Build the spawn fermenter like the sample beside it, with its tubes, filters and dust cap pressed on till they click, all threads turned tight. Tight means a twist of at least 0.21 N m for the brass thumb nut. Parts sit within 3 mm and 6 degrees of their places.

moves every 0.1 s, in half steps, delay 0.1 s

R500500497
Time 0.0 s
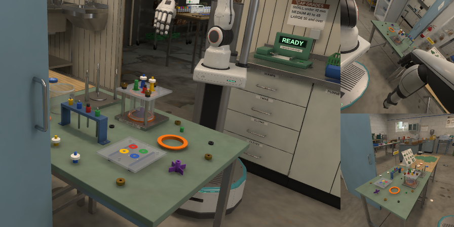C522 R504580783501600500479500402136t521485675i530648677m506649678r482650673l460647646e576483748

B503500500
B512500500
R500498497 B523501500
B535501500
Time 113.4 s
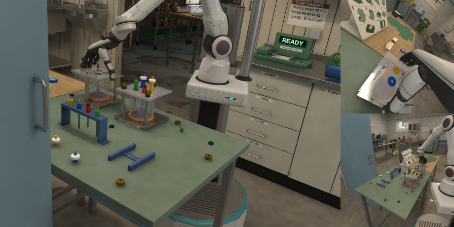C522 R425619646498600498417500556136t522468667i530662670m506660672r483659669l460650644e533490657

R501498499501500499500
R501500499503500500500
hold
hold
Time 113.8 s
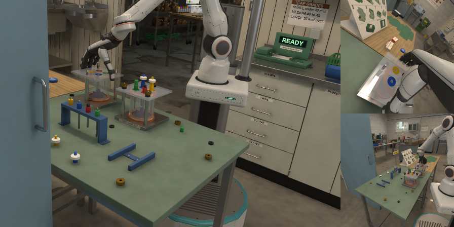C522 R425619646499600499417500556136t522468667i530661670m506660672r483659669l460650644e533490657

hold
R503494500t495512504i500481506m500492501r501489503
Rt498504502i500493503m500497501r500496501
Rt500499500i500501500m500501500r500501500
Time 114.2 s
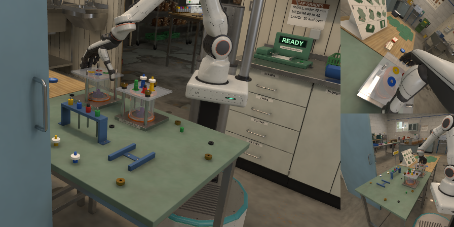C522 R425619647499600499417499556136t522467667i530661670m506660672r483659669l460650644e533490657

R503496500t498500499i500502499m500502499r500502499l500502499
Rt505498498i500501498m500502498r500502499l500503498
Rt506497498i500501498m500502498r500502498l500503498
Rt500496496i500505495m500505495r500505496l500506496
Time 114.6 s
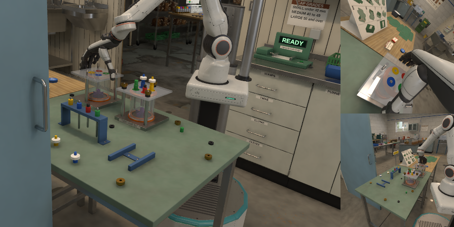C522 R425619646499600499417499556136t527465665i530663668m506663671r483662667l460653642e534490657

R503498500t495492495i500510492m500510491r500511490l500515487
Rt495496497i500508493r500507493l500514488
Ri500504496r500507493
R501496501
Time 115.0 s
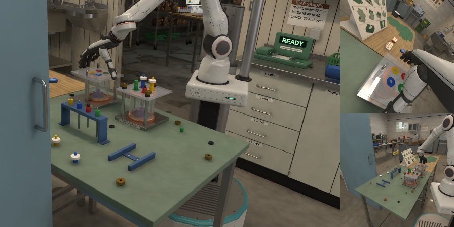C522 R425618646498600499417499556136t522459661i530672660m506672662r483671658l460667630e534490657

R501482501t499501500i500499500r500502498
R501466499
R501454499
R503452500501500499500
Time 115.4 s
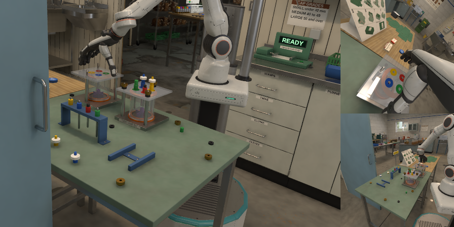C522 R425612646498600499417499556136t521463663i530671660m506673662r483673656l459668629e537488658

R503470500
R501490499
hold
hold
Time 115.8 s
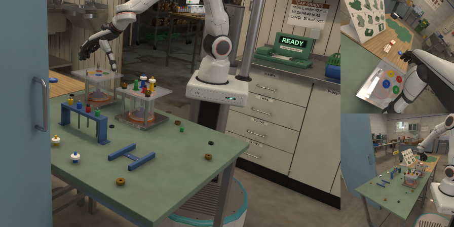C522 R425609646499600500417499556136t521463663i530671660m506673662r483673656l459668629e539488658

Ri499500501
Rt500500501i498497504m499486503r499496502
Rt502506506i495489510m499443501r499470507l501487510
Rt500515510i493482513m501405473r500408490l505439522
Rt500520510i494480511m503413446r503396454l509398493
